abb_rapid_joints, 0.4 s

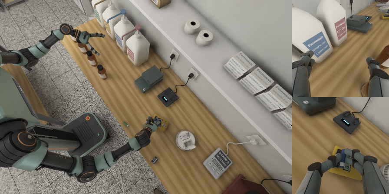R joints 12 36 78 59 -52 28, 623 -430 66, 67 23 -71, 60 -73 33, 5, tips 0 -4 142, 12 18 147, -12 18 146. L joints 15 26 91 66 -62 29, 634 258 158, 63 -57 -53, -75 -63 -21, 126, tips 0 75 145, 12 -74 147, -12 -74 147. Torso joints 845. Camera 418 -502 1054, 25 23 -94, 79 -61 6
T_ROB_R: MoveAbsJ [11.8,36.2,77.9,58.6,-52.4,28.3], vmax, fine, tool0;
T_ROB_R: g_MoveTo 5.3;
T_ROB_R: Set_thumb [0.0,-4.4,142.3];
T_ROB_R: Set_index [11.5,17.7,146.6];
T_ROB_R: Set_middle [-11.5,18.3,146.4];
T_ROB_L: MoveAbsJ [14.9,26.4,90.9,66.0,-62.3,29.4], vmax, fine, tool0;
T_ROB_L: g_MoveTo 126.1;
T_ROB_L: Set_thumb [0.0,75.2,145.4];
T_ROB_L: Set_index [11.5,-74.1,146.5];
T_ROB_L: Set_middle [-11.5,-74.1,146.5];
Set_torso [845.1];

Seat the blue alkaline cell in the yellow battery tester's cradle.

T_ROB_R: MoveAbsJ [14.1,34.7,73.7,60.6,-53.0,21.8], vmax, fine, tool0;
T_ROB_R: g_MoveTo 0.0;
T_ROB_R: Set_thumb [0.0,1.2,139.4];
T_ROB_R: Set_index [11.5,16.7,146.6];
T_ROB_R: Set_middle [-11.5,8.7,143.2];
T_ROB_L: MoveAbsJ [14.8,26.5,91.0,66.1,-62.3,29.4], vmax, fine, tool0;
